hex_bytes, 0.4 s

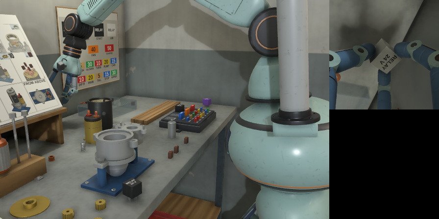R -361 223 1000, -28 95 -11, -85 -19 49, 30, tips 0 -21 147, 20 11 146, -21 13 146. Base. Camera 329, 0 26 97, 100 0 0

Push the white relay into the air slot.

5895B24EF833813754E5C800800800800800800800800800800800800
